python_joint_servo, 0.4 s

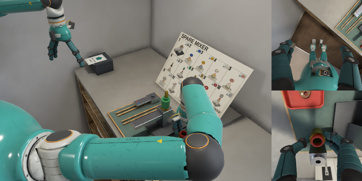R joints 97 106 -76 105 102 -79 -35, 453 -457 56, 0 0 -100, 55 84 0, 32, tips 0 -25 145, 12 24 146, -12 25 147. L joints 150 55 -84 96 -55 97 -15, 436 49 281, 0 0 -100, 0 -100 0, 126, tips 0 75 145, 12 -74 147, -12 -74 147. Torso joints 369. Base. Camera -107 -548 714, 69 37 -62, 45 -89 -3
right.servo_j([1.698, 1.848, -1.323, 1.828, 1.789, -1.378, -0.606])
right.gripper.move(0.032)
right.move_thumb(0.000, -0.025, 0.145)
right.move_index(0.012, 0.024, 0.146)
right.move_middle(-0.012, 0.025, 0.147)
left.servo_j([2.618, 0.954, -1.474, 1.680, -0.960, 1.685, -0.262])
left.gripper.move(0.126)
left.move_thumb(0.000, 0.075, 0.145)
left.move_index(0.012, -0.074, 0.147)
left.move_middle(-0.012, -0.074, 0.147)
torso.move(0.369)
base.move(0.000, 0.000, 0.000)

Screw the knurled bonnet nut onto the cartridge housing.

right.servo_j([1.702, 1.850, -1.318, 1.828, 1.791, -1.386, -0.606])
right.gripper.move(0.017)
right.move_thumb(0.000, 0.010, 0.128)
right.move_index(0.012, -0.002, 0.136)
right.move_middle(-0.012, -0.004, 0.135)
